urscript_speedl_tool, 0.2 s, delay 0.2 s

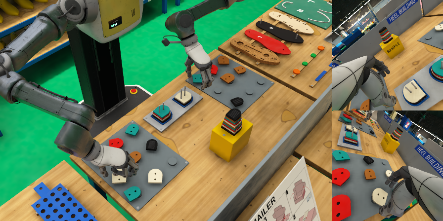R -156 984 628, 0 100 0, 100 0 6, 63, tips 12 11 134, 26 91 135, 7 90 135, -11 44 71. L 119 929 1009, -1 100 0, -70 0 72, 66, tips 12 -10 134, 26 -92 135, 7 -91 135, -11 -43 71. Base. Camera 1837, 0 74 67, 100 0 0

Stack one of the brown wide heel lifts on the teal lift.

speedl(in_tool([0.000, 0.000, 0.000, 0.00, 0.00, 0.00]), a=5) # right
rq_move(99) # right
set_thumb([0.000, 0.000, 0.000]) # right
set_index([0.000, 0.000, 0.000]) # right
set_middle([0.000, 0.000, 0.000]) # right
set_ring([0.000, 0.000, 0.000]) # right
speedl(in_tool([-0.216, -0.021, 0.049, 0.00, -0.05, 0.05]), a=5) # left
rq_move(94) # left
set_thumb([0.000, 0.000, 0.000]) # left
set_index([0.000, 0.000, 0.000]) # left
set_middle([0.000, 0.000, 0.000]) # left
set_ring([0.000, 0.000, 0.000]) # left
set_base([0.000, 0.000, 0.00])
